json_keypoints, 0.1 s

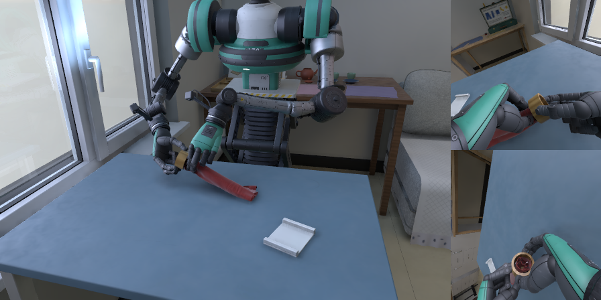R 483 -142 79, 38 92 -9, 49 -28 -82, 45, tips 14 15 124, 23 75 126, 6 75 125, -10 43 56, -22 42 51. L 491 -97 62, 1 -33 -94, -100 -4 1, 1, tips 14 -34 126, 24 -49 125, 7 -50 127, -10 -43 56, -22 -42 51. Base. Camera 1291 264 478, -88 -29 -39, -30 95 -3
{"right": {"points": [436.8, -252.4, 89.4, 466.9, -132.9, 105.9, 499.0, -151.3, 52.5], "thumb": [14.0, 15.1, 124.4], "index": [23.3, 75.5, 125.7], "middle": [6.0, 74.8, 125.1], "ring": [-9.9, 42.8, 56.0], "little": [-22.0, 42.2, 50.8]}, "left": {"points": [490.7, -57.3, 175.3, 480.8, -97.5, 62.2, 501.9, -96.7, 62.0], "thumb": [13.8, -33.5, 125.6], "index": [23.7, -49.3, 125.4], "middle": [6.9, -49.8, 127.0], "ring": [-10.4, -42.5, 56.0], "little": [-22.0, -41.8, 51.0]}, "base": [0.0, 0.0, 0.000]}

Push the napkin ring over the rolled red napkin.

{"right": {"points": [437.2, -249.3, 84.7, 470.8, -131.9, 95.2, 495.8, -146.1, 53.8], "thumb": [14.4, 34.0, 121.5], "index": [22.4, 67.5, 124.6], "middle": [6.0, 64.5, 121.8], "ring": [-10.1, 42.2, 55.9], "little": [-21.6, 42.2, 50.7]}, "left": {"points": [490.5, -57.5, 170.9, 481.2, -97.8, 57.8, 501.2, -97.0, 57.7], "thumb": [15.9, -52.3, 119.7], "index": [22.6, -45.1, 123.5], "middle": [5.5, -41.0, 122.3], "ring": [-10.6, -42.8, 55.8], "little": [-21.6, -41.9, 51.1]}, "base": [0.2, -0.1, 0.000]}
